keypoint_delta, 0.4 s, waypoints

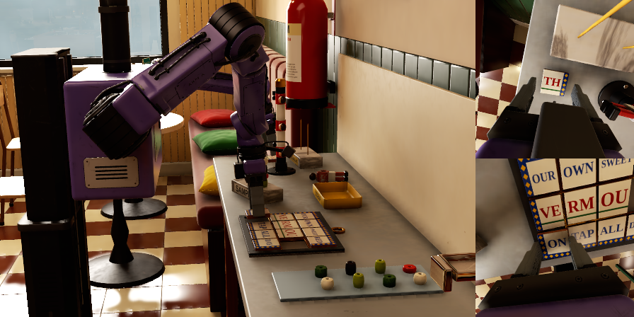R 36 498 1593, 7 100 -6, 8 -6 -99, 54. L 100 497 2240, 21 98 4, 20 0 -98, 72. Base. Camera 1296, -1 23 97, 100 2 0

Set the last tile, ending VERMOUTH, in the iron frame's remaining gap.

R500509499499500495499500505 L500517500501500501501500501 B500500500
